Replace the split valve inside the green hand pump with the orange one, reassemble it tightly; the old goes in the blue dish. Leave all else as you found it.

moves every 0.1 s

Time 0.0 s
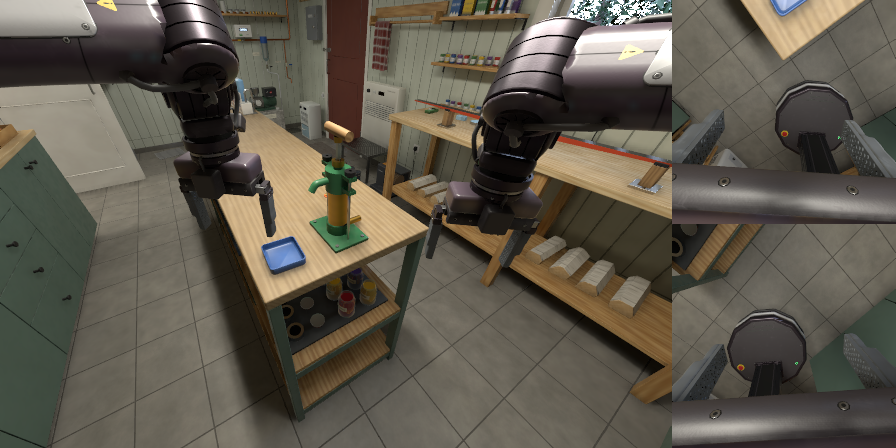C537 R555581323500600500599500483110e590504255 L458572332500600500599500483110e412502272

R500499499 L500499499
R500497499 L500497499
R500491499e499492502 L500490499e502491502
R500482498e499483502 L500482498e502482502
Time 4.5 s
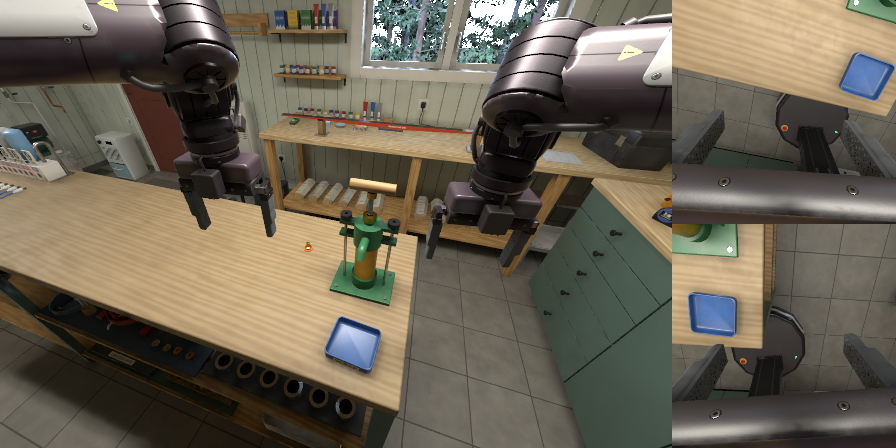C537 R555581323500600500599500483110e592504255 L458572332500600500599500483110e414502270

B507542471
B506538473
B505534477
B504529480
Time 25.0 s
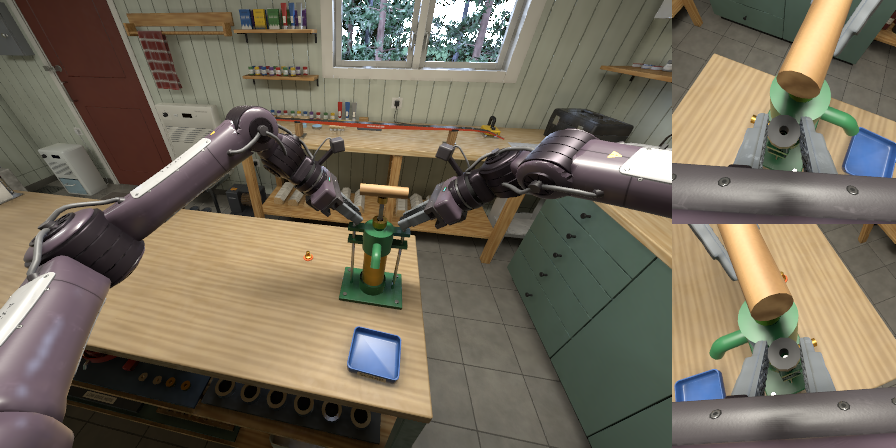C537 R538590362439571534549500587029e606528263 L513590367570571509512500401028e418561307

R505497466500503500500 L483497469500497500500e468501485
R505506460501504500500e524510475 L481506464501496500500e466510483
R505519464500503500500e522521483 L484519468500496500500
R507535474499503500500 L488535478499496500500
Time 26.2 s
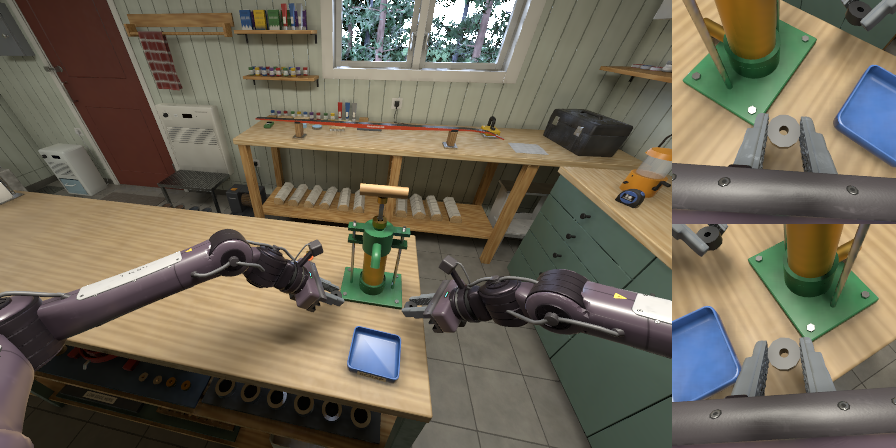C537 R543637337445571545563500577029e622554252 L502638345567571521530500405028e394583287

R500529497500503500500 L499529497500498500500
R499521497e499515505 L499520497
R500516498e498514505 L499515498500499500500
R500508499 L500508499
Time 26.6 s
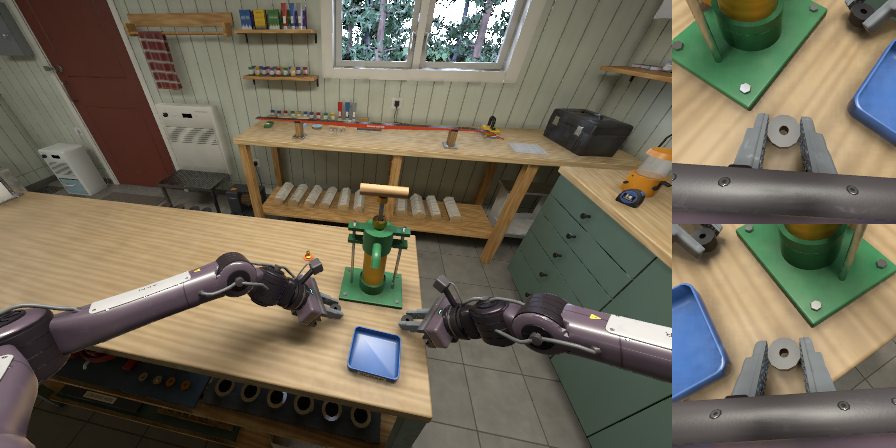C537 R543648336447571546565500576029e622560254 L501648344567571523532500405028e394587286

hold
R500499499
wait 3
R500499499500500500515 L500500499500500500516
hold
hold
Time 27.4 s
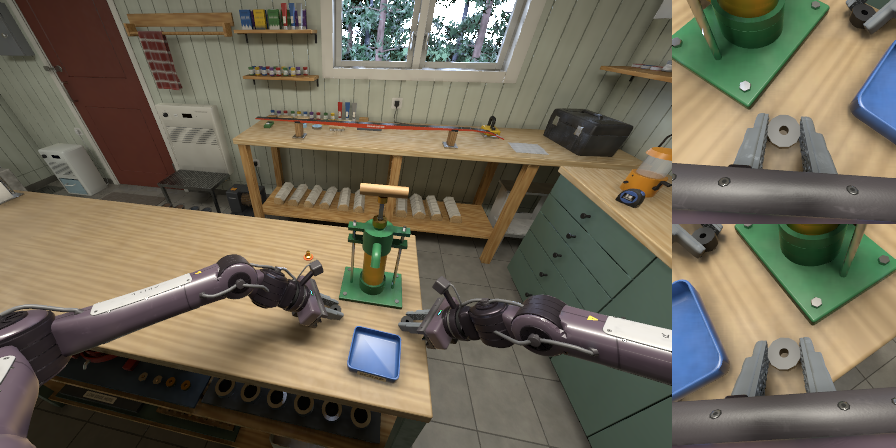C537 R543649336447571546565500576029e622560254 L502649344567571523533500405030e394587286

hold
hold
hold
R501493498503499502500 L498494499501497499500
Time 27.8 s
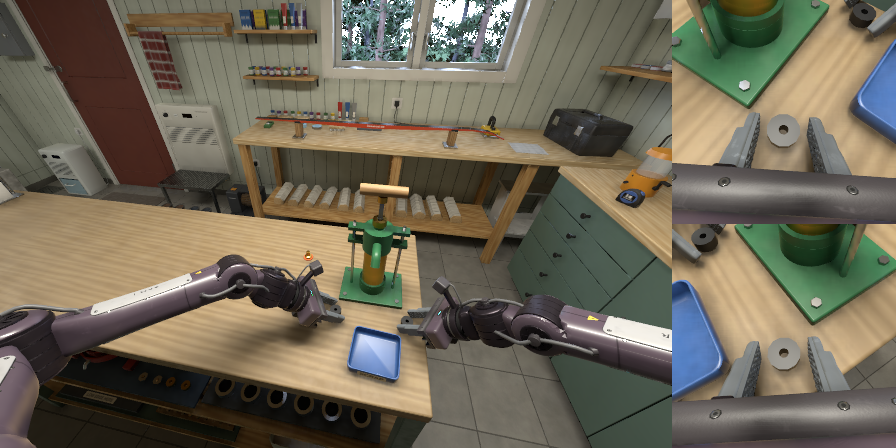C537 R543649336447571546565500576044e622560254 L502649344567571523533500405044e394587286

R503482497506496507500 L496486499501493498500
R503475497508494510500 L496479497502489496500
R503473502509493512500 L497477496502487496500
R502473509509493513540 L502478495502486496540
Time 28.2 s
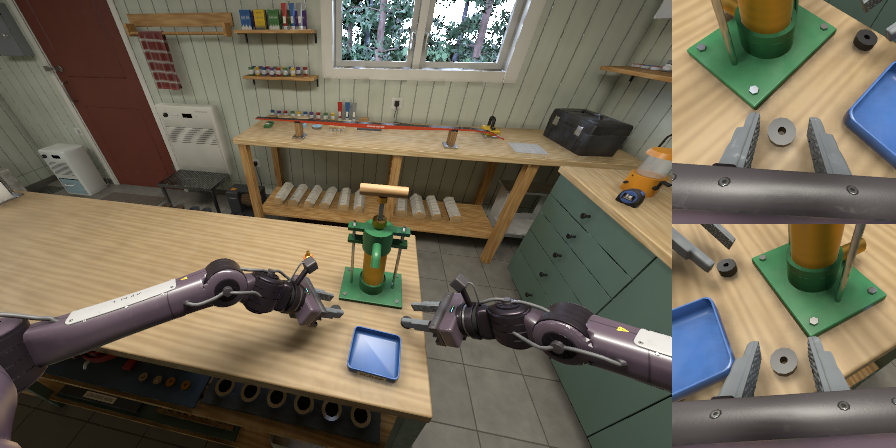C537 R544638337432555549558500581044e626562246 L500640344565566537549500413044e389585281

R501475517509493513540 L509482495503486496540
R501476521509493514540 L515485494503486496540
R500476521509493514540 L518485493503486496540
R497477521508493514530e491510518 L519486492504486496540
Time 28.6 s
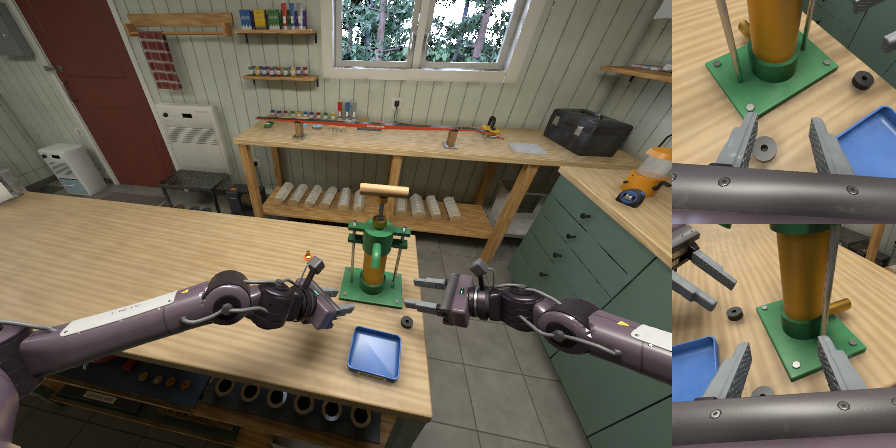C537 R545628345419535547550500586069e624565248 L506634341560561551565500424055e391588281

R493479522508493515500 L520485491504486496535
R484483525508494514500 L520485491504486496500
R473490527506494513500 L520486491504486497500
R467494526505495511500 L517488492504488498500
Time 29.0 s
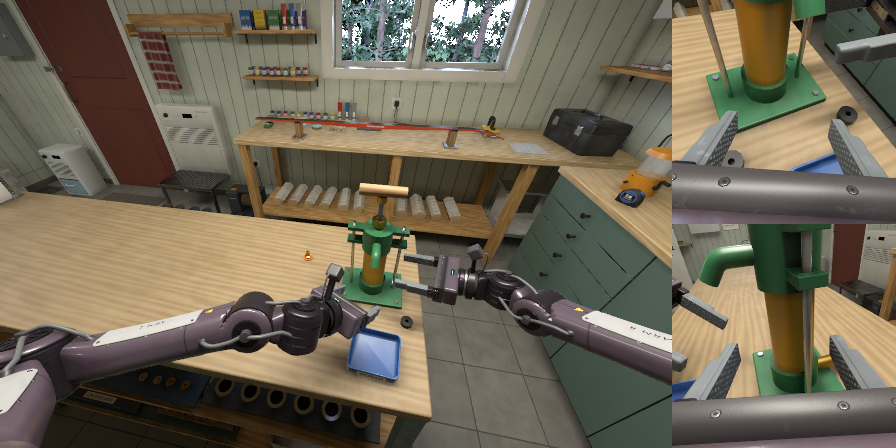C537 R538621357409512540541500591085e617574260 L515628338551555567580500440090e399596285

R468498521503497508500 L513490494503490498500
R470498515502499504500 L508492495502493498500
R472498511
R480498507
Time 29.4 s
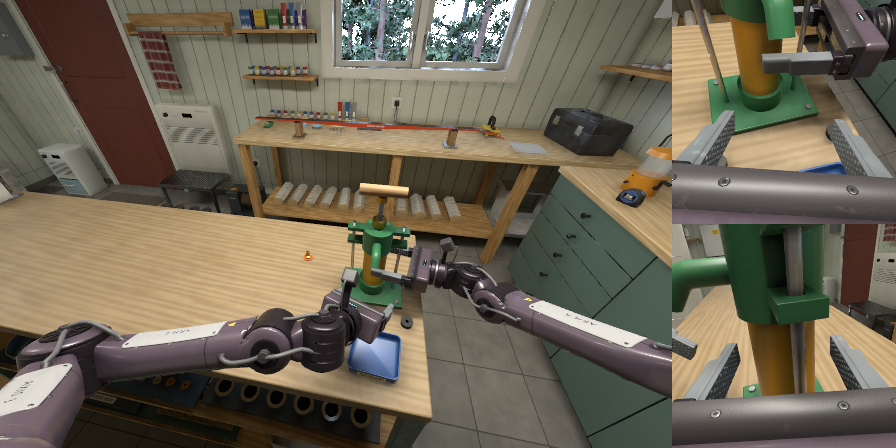C537 R524621365407504538538500593085e607581268 L519625336544552573586500448090e405598288

R491499502500500500500
R498500499 L500500499
hold
R500499499500500500460
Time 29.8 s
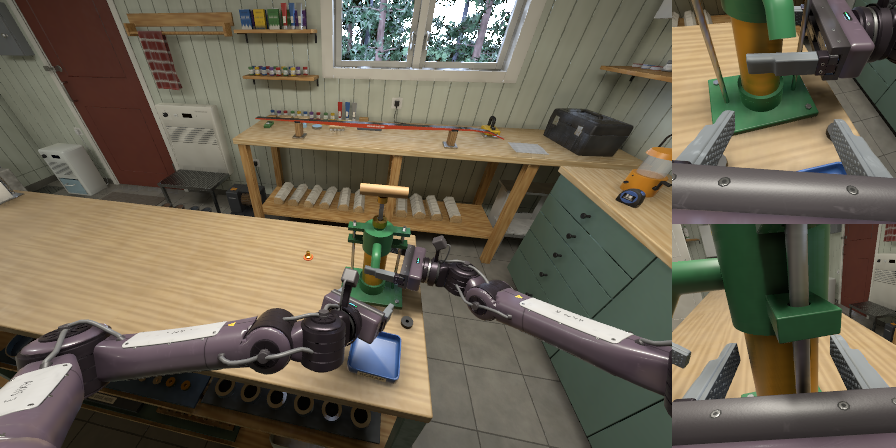C537 R522621365407504538538500593085e606581269 L519625336544552573586500448090e405598288

R500499499500500500460
R500499499500500500460
hold
R500499498500500500460
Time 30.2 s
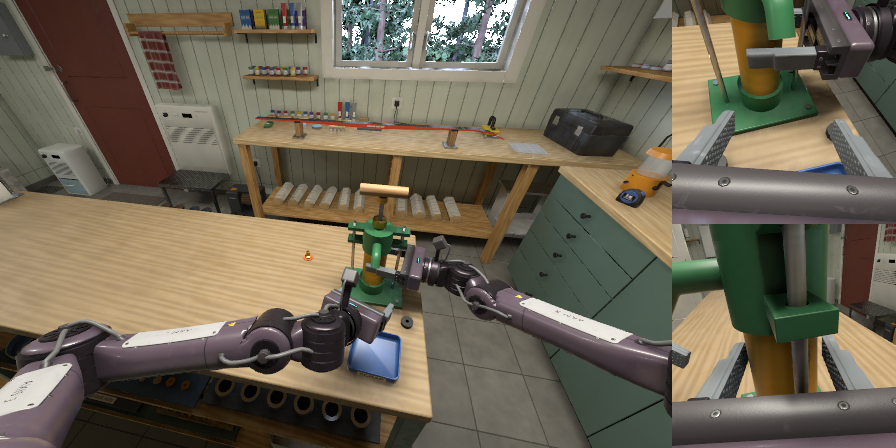C537 R522621366407504538538500593062e606582269 L519625336545552573586500448090e405598288

R499499498500500500460
R500499499500500500490
R500499499500500500490
R500499499500500500490
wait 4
R500488499e501492502
R500475499
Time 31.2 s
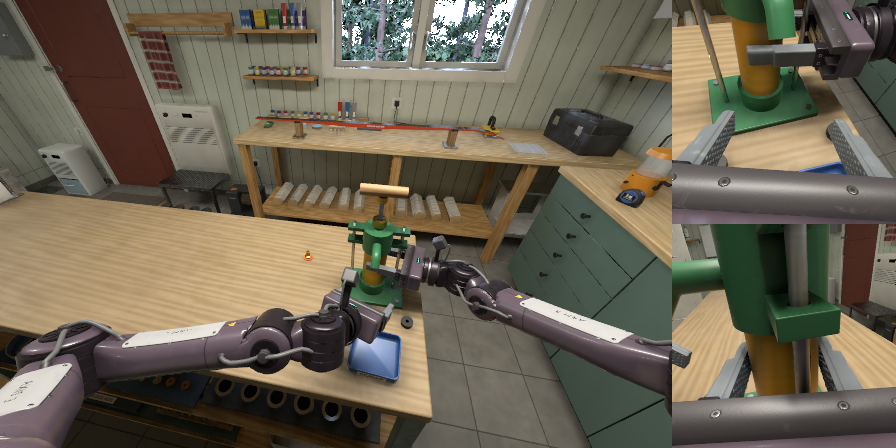C537 R522621365407504537537500593058e606580269 L519625336545552573586500448090e405598287

R499458499
R499442499
R499434499
R499429498e507476497
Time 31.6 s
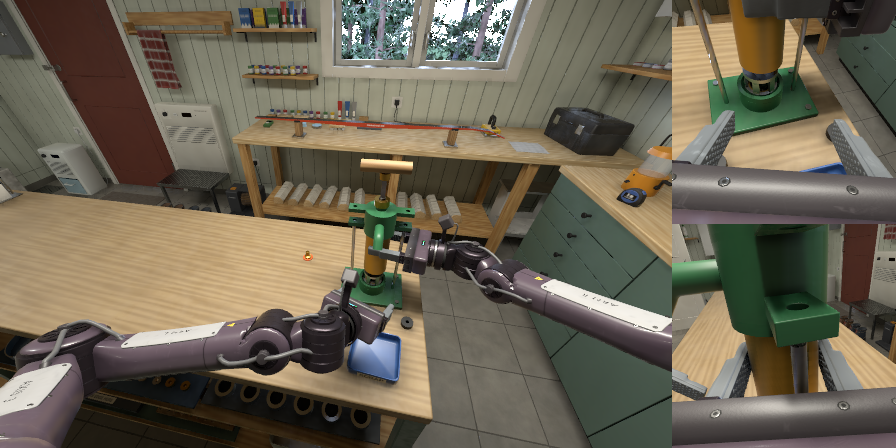C537 R522604365408506538538501593058e611571266 L519625335545552573586500448090e404598287

R499431499e505475498
R499436499e504479498 L500500501500499501472
R499446498e503484499 L504501515497495502500
R499454498 L507502530493492504500
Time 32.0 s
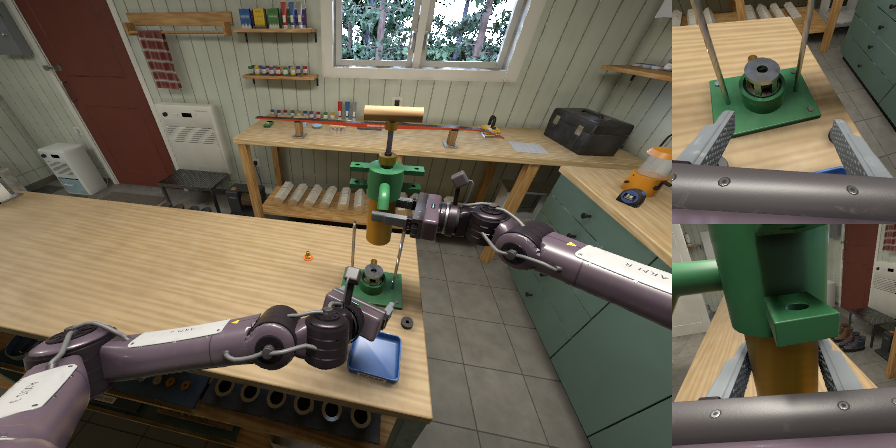C537 R522580365407506537537501593058e614561264 L520625338541554574587500451090e408601287

R500470498 L507503539490489505500
L507504541489488505500
L507503536490490504500
L505502527492492503500
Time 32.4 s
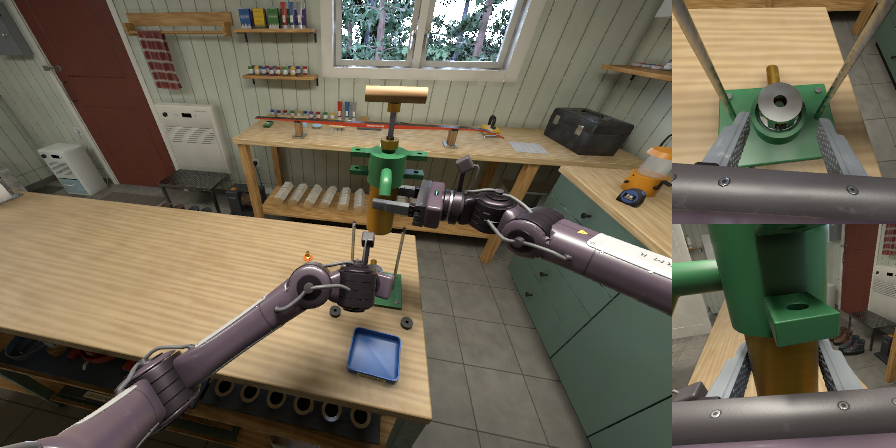C537 R522575365407505537537501593058e614559263 L523627356526568569594500465062e433616284

L502499514496495502500
hold
hold
hold
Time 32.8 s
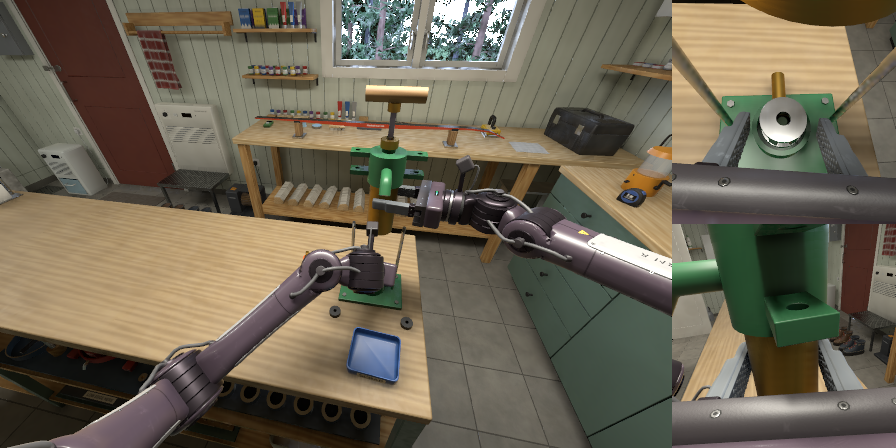C537 R522575364407505537537500593058e614559263 L524628360521571567595500470062e439616285

hold
hold
hold
L498498498
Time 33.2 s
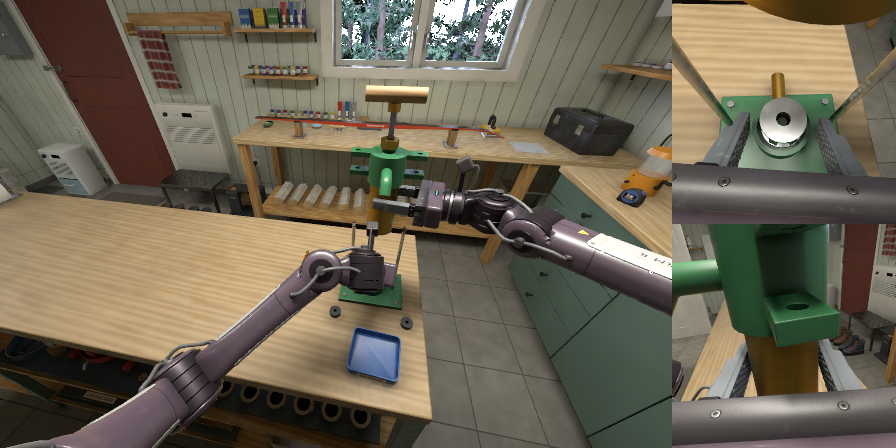C537 R522575365407505537537500593058e614559263 L524628360521571568595500470062e439616285

hold
hold
hold
L501508504
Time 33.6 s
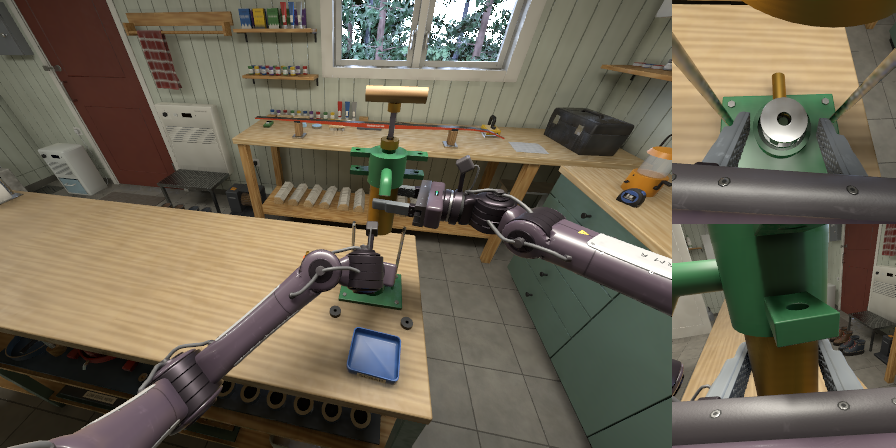C537 R522575365407505537537500593058e614559263 L524628360521571568595500469062e439616285

L503517510e494487514
L502519511e494487514
L501516507e496491509
L499508502e499495504
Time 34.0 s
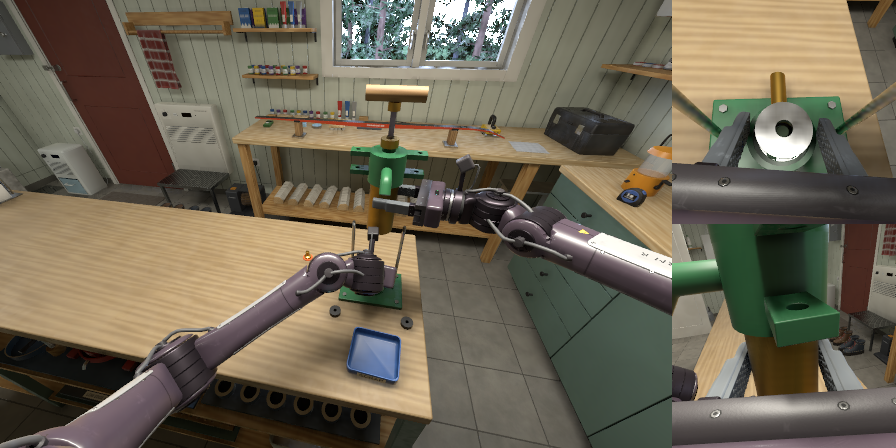C537 R522574365407505537537500593058e614559263 L526635365521571568595500470062e436611289

Le501498502
hold
L499498498500500500460
L499499498500500500460
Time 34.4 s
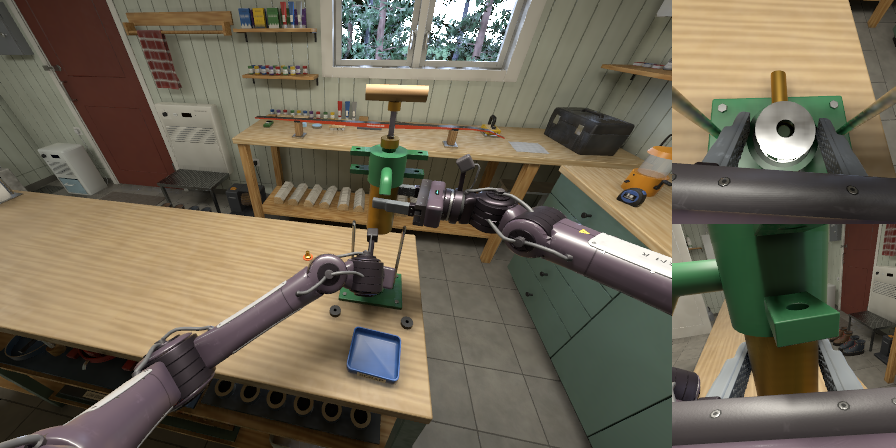C537 R522574365407505537537500593058e614559263 L526636365521571568595500470062e436611290

L499499498500500500460
hold
L499498498500500499460
L499498498500500499490
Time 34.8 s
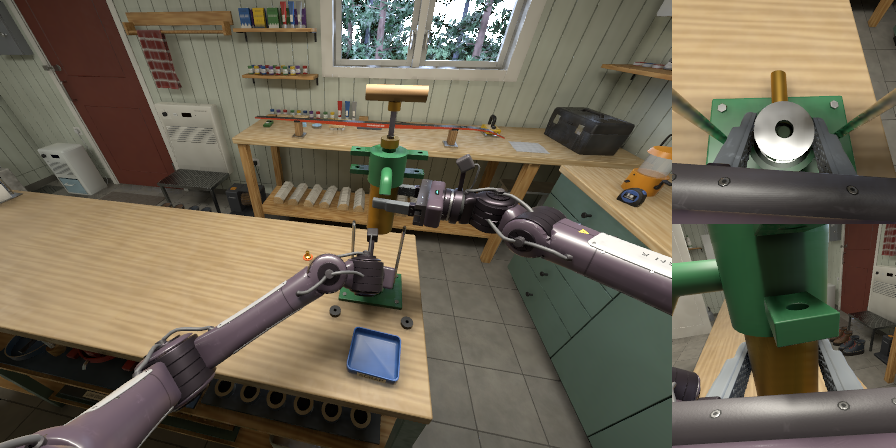C537 R522574365407505537537500593058e614559263 L526636365521571567595500470050e435611290

L499498498500500500490
R499492498 L499498498500500500490
hold
hold
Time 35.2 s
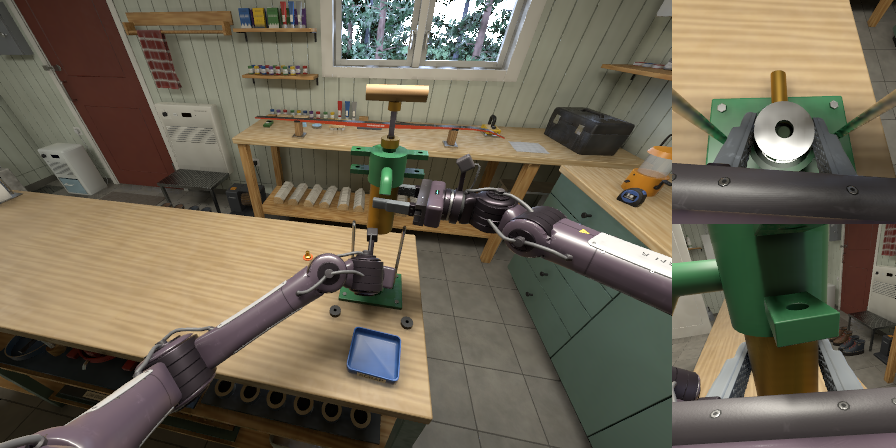C537 R522574365407505537537500593058e614559263 L526636365522571567595500470050e436611289

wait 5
L499498497
hold
L499497497
hold
hold
L499485497
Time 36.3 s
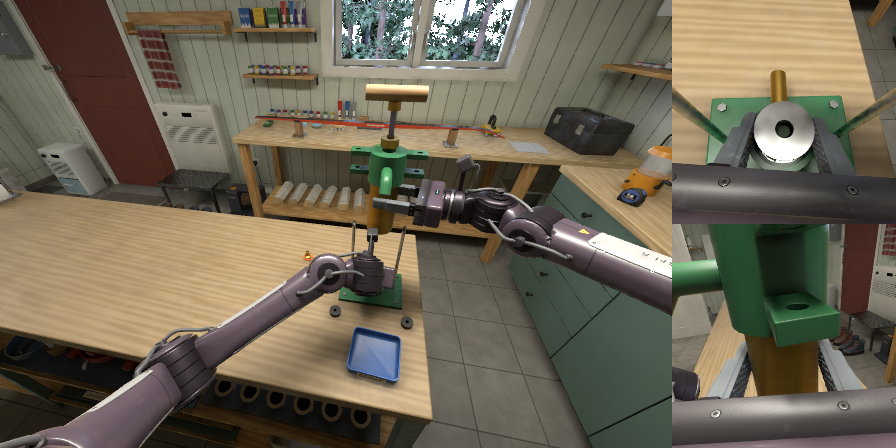C537 R522574365407505537537500593058e614559263 L526635365521571567595500470050e436612289

L498473496
L494473491
L488481485
L478490474
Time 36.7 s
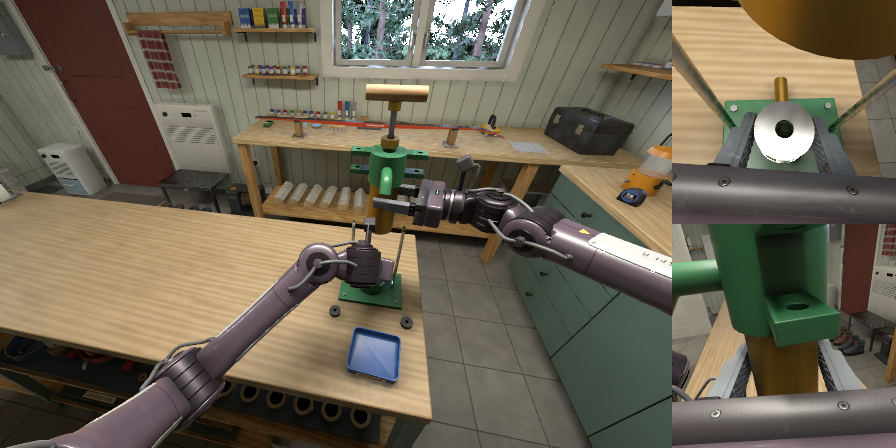C537 R522574365407505537537500593058e614559263 L522626360522571567595500469050e439616286

L469498465501501500500
L464508462501506500500e472517467
L463516463500510500500e461511468
L463522465500513500500
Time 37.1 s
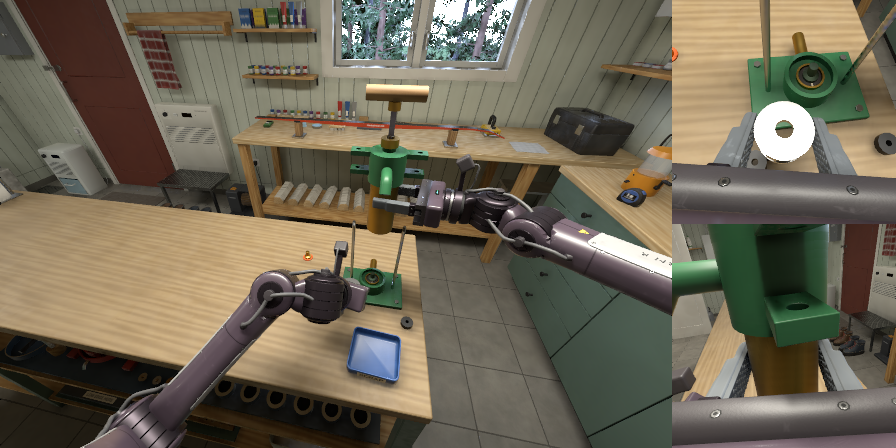C537 R522574365407505537537500593058e614559263 L507631345529570565591500459050e427624271

L465524467500514500500
L469522471500513500500
L476519476500511501500
L486518485500506501500
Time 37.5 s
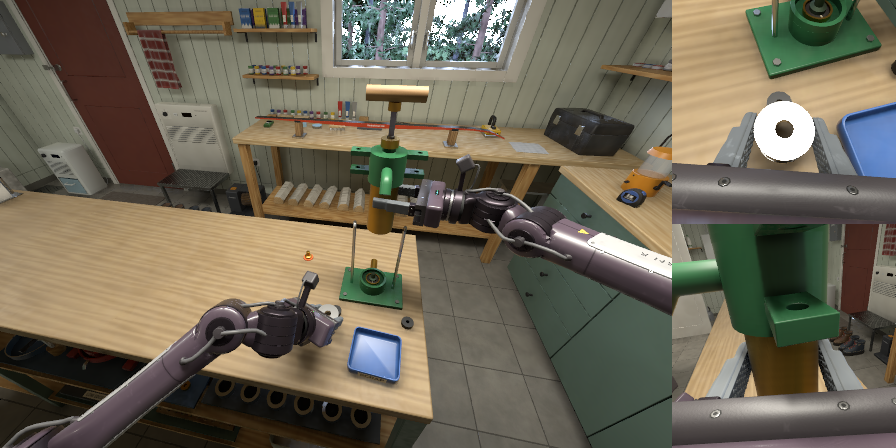C537 R522574365407505537537500593058e615559263 L496641334540571558583500444050e402617259

L495516494500502500500
L499510497
hold
L499499498
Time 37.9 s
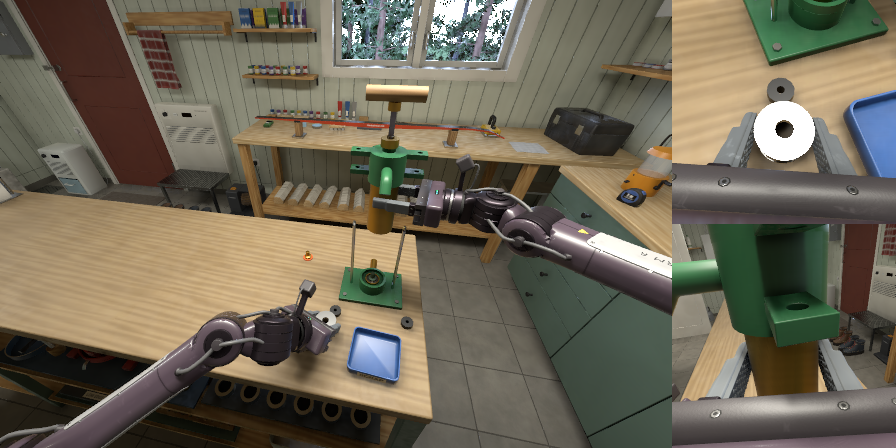C537 R522574365407505537537500593058e614559263 L495645334540571558582500443050e398615256

hold
hold
hold
hold
L500499499
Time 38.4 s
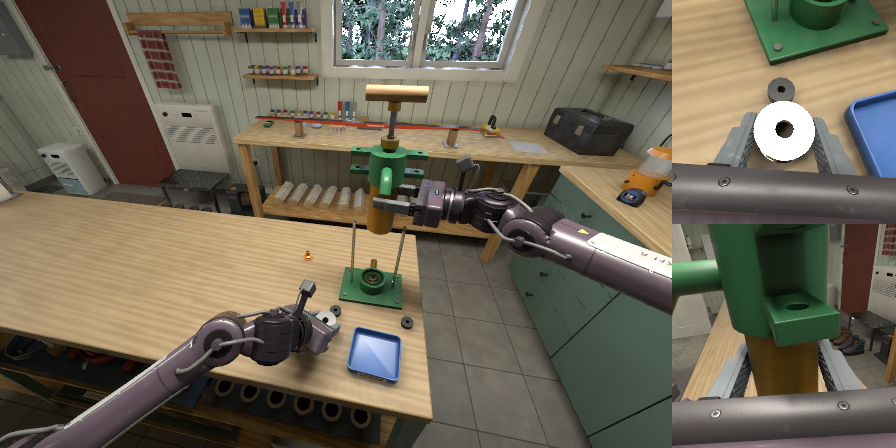C537 R522574365407505537537500593058e615559263 L495645334540571558582500443050e398615256

hold
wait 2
L500499498500500500512
hold
hold
